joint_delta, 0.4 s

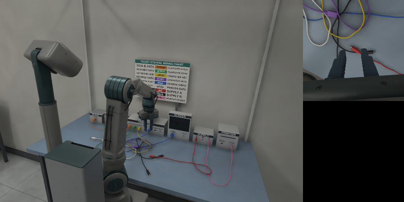R joints 51 3 49 113 -3 66 -44, 443 -20 168, 0 -1 -100, 70 -72 0, 27. Torso joints 393. Base. Camera -502 -355 701, 89 30 -33, 33 -94 3

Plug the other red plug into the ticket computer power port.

R558460410580641457001500 B500500500
